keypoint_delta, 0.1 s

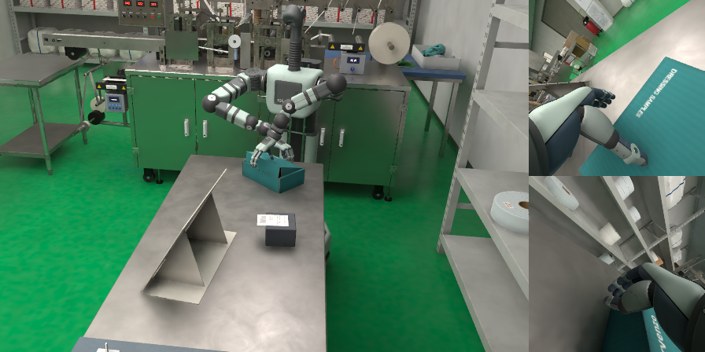R 150 965 2145, 26 93 -26, 67 -37 -65, 8, tips 12 29 105, 17 50 105, 3 49 105, -10 50 102. L 20 902 1999, 1 100 1, 79 -2 61, 81, tips 12 18 100, 17 -94 102, 3 -94 102, -10 -95 100. Base. Camera 1814, 1 44 90, 100 -3 0

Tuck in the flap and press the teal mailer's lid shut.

R500500500497502502503499496t500500500i500500500m500500500r500500500 L501511500492503494493495494t500497500i500501500m500500500r500500500 B500500500
